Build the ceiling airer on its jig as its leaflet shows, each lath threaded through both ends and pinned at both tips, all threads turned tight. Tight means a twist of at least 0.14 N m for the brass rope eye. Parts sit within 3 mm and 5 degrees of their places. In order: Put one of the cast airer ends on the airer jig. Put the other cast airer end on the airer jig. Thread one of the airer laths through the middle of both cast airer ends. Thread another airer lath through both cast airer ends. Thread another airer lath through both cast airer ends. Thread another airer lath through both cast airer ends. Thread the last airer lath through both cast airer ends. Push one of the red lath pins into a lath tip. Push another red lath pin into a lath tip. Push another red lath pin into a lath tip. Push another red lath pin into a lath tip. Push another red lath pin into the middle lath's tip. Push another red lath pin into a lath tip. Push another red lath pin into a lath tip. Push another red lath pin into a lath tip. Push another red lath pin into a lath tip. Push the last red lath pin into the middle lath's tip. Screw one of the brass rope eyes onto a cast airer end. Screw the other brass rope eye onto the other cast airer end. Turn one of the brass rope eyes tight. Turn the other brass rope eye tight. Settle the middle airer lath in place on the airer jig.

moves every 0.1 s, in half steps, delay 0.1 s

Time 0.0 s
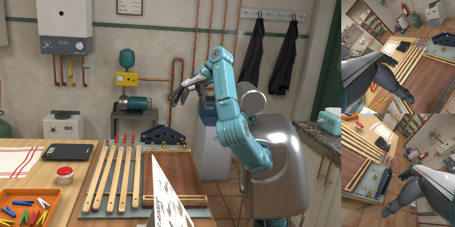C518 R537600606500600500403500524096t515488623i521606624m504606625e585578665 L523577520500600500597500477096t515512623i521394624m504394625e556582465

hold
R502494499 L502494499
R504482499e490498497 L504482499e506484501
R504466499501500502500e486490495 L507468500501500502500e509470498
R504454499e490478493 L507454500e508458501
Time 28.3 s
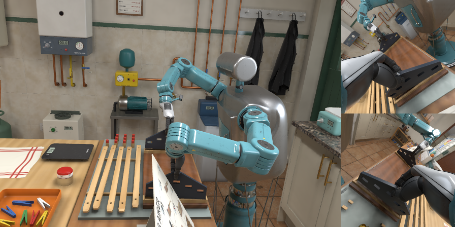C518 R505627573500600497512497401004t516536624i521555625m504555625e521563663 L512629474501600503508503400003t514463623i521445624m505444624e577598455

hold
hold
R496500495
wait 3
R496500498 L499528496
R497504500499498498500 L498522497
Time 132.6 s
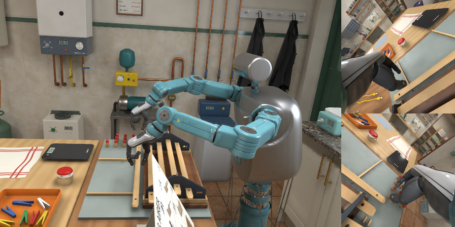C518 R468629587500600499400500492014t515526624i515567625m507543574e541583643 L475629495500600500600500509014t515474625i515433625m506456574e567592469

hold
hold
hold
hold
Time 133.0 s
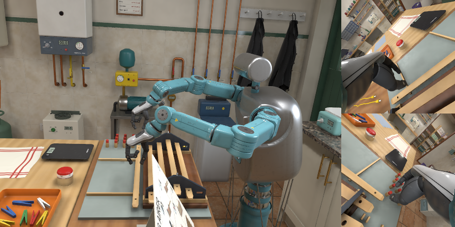C518 R468629588500600499400500493014t515526624i515567625m507543574e543583644 L475629496500600500600500508014t515474625i515433625m506456574e566592470

R500514500 L500514500
R499532498e495528504 L500532500
R502554499e490552507 L502552499
R502566499 L502564499
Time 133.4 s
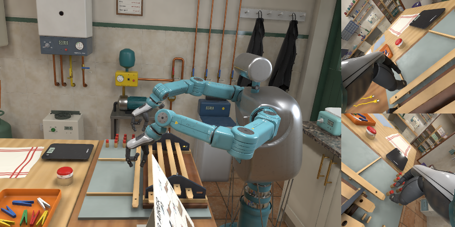C518 R468634588500600499400500493014t515526624i515567625m507543574e542585645 L475633496500600500600500508014t515474625i515433625m506456574e566593470

R502560499 L502560499
R500546500501498502500 L502546499
R500530500 L502530499
R502520499 L500518500
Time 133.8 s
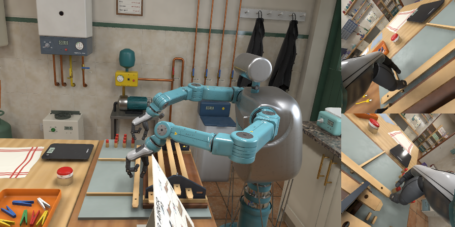C518 R468645588500600500400500492014t515526624i515567625m507543574e541594646 L475645496500600500600500508014t515474625i515433625m506456574e567597469

R500508497 L500508500
hold
R500500500 L500500500
hold
hold
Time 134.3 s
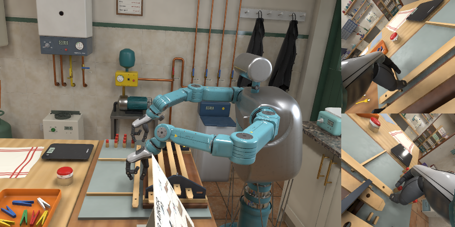C518 R468647588500600500400500492014t515526624i515567625m507543574e541595645 L475646496500600500600500508014t515474625i515433625m506456574e567598469

hold
R500514500 L500514500
R500526500502502499500 L499528498
R500534497e502530493 L499536498500502500500
R499532498 L499532498498502501500
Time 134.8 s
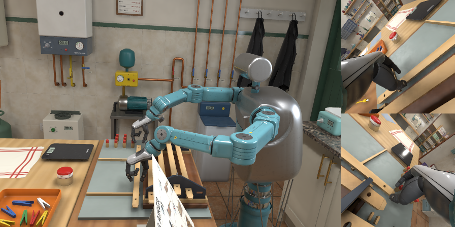C518 R469650588500600500400500493014t515526624i515567625m507543574e541597645 L475649496500600500600500508014t515474625i515433625m506456574e567599469

R500526500 L502526499
R500516500 L501518502
R500510500
hold
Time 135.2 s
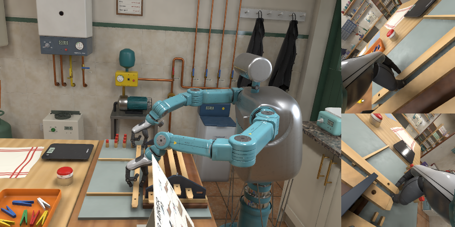C518 R469655587501600500400501493014t515526624i515567625m507543574e541601644 L475654496500600500600500507013t515472624i515433625m506456574e567600469

R500500500 L502502499
Rt500502500i500498500 Lt500498500i500503500
Rt500504500i500496500 Lt500496500i500505500
Ri500496500 Li500505500
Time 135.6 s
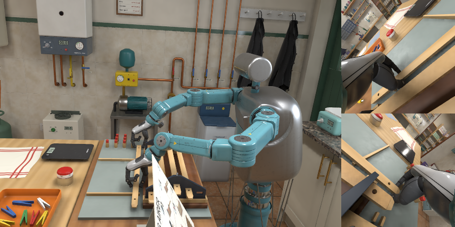C518 R469655587500600500400501493013t515527624i515566625m507543574e541601644 L475655496500600499600500507011t515471624i515434626m506456574e567600469

Rt500504500i500496500 Lt501490497i501510497m500500499
Rt501505499i501494499 Lt502478492i503521492m500500497
Rt502520494i503480493m500500498 Lt503473489i505526489
R500496500t504531486i506469485m500500497 L500496500t502475490i504523490m500500497
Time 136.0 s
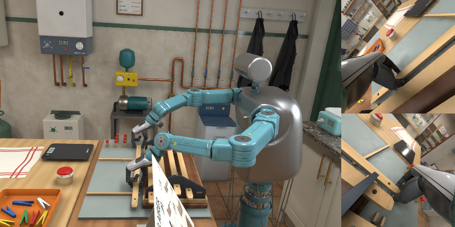C518 R468655587500600500400500493008t515530624i516563626m507543574e541601644 L475655495500600499600500507007t515468624i515437625m506456573e567600469

R500478500t503529488i505472487m500500497 L498476501i504524490m500500497
R500454503t503528489i505473488m500500497 L498452504t502476491m500500497
R499428518t503526490i505474489m500500497 L499428521t502477492i504523491m500500497
R499418541t502524491i504476490m500500497 L499416541t502479492i504521492m500500497e487468510
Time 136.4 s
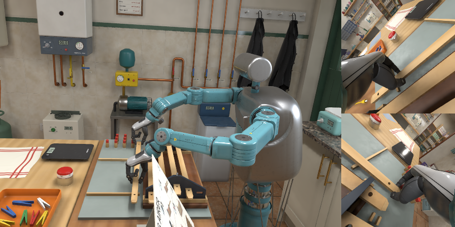C518 R468649588500600500400500493006t515531624i516562625m507543570e541599645 L475649496500600499600500507006t515468624i515437625m506456569e567599469

R496432571494500499500t502521493i504479492m500500497 L496432571t502480493i503520493m500500497
R494458598487500500500t501519494i503482494m500500497 L494458595t502481494i503518494m500500497
R492480612483500498500t501517495i502483494m500500497 L494482610t502482494m500500497
R493490613483500498500t501516495i501484494m500500497e520506608 L493488613t502483495i503517494m500500497
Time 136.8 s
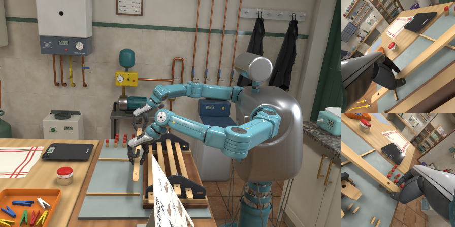C518 R467636604500600495400500493007t516531624i516563625m507544566e541593659 L474637512500600499600500507006t515468624i515437625m506456565e561594473

R494494615483500498500t501514496i502485495e526506601 L495492612t502484495i503516495m500499498e448488550
R494494615483500498500t501513496i502486496m500501498 L495494612t502485495e448486557
R493496616483500498500i502487496 L496496614t501485495i502515495e447488566
R493496616484500499500 L495494612502500499500
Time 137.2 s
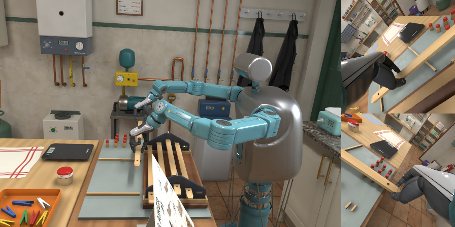C518 R466635628502598483400500493008t515531624i515563625m507544563e546595681 L473635536500600499600500507007t515468624i516437625m506455563e551592484

R494494615484500499500t501512497 L495494612
R494496615486500498500 L495496612
R492496614484500499500 L495496612
R493496613484500499500i502487496 L495496612e467488588
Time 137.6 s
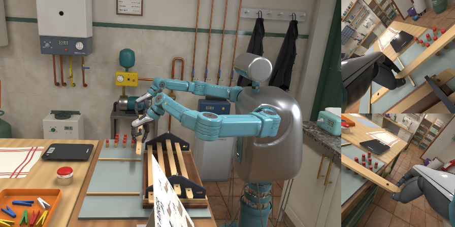C518 R465634652502596472400500493008t515531624i515563625m507545563e553598694 L472634560500600500600500507007t515468624i515437625m506455563e540591499

R495494612 L495494612
R495494612 L495492612
R494494610t501511497i502488497 L495494612
R494494610 L496496611
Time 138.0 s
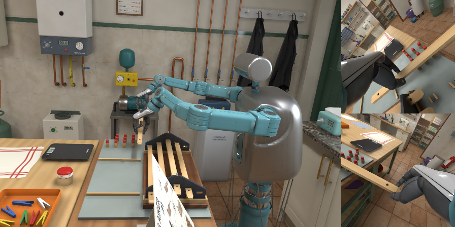C518 R463633675502594466400500493008t515531624i515563625m507545563e557600699 L470633583501600500600500507007t515468624i515437625m506455563e534589520

R504494610500498500500 L505496609e498492607
R519494604t501510497i501490496 L519496604
R539496578t501508498i501491497 L539494578
R556496553t501507498i501492498e558508569 L557496552
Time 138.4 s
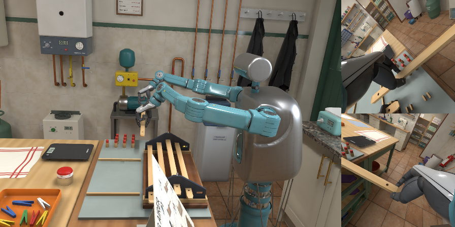C518 R465632698503594466400500492008t515531624i515563625m507545563e555597697 L473632605501600500600499507007t515468624i515437625m506455563e533588541

R571498534t501510497i502489497e579514583 L571496534
R587498522t501514496i502486495e597514584 L587498522
R602498512t501513496e609510580 L600500512i503516494
R610500506499500498500t501514496i502486496 L609500505
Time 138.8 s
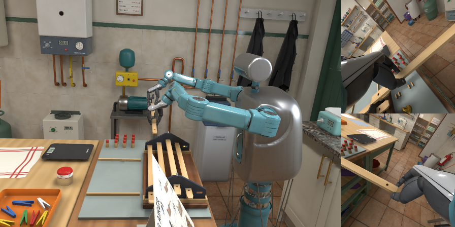C518 R481631705502594467400500492008t515531624i515562625m507545563e571599713 L489632612500600500600500507007t515468624i515437625m506455563e534587543

R614500504t502516495i503484495 L612498505e501490494
R614500504t502519494i503482494 L612500505t502482494i503518494e502488503
R609502505t502518494 L608504506t502479492i503521492e505478514
R592518502t502517495i503483494 L594518504t502478492i503522492e506478518
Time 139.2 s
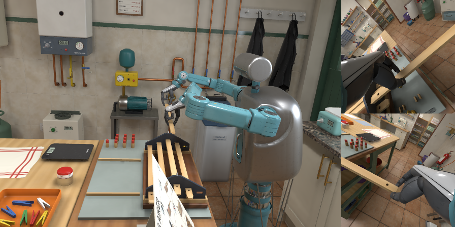C518 R505631706502594467400500493008t515531624i515562625m507545563e595599725 L512632614499600501600501507007t515468624i516437625m506455563e534585541

R570538502t502516495i503484495 L571538501e502500516
R537558499t501515496i502485495 L539558498i504522492e498520511
R513564497 L515564496t502479492
R503550498t501514496i502486496 L502550496499500498500
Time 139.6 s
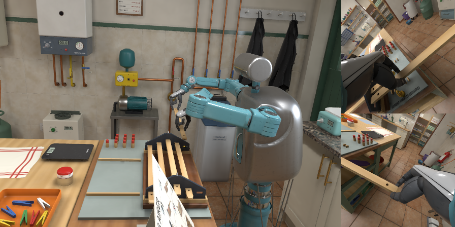C518 R517640706503594466400500493008t515531624i515562625m507545563e611598728 L524640614499600500600501507007t515467624i515437625m506455563e534585544

R502528499t501513496i502487496 L500530497t502480493i503520493
R500510500t501512496i502488496 L500512500
R500504500t501511497i502489497
Rt501510497 Lt502481494
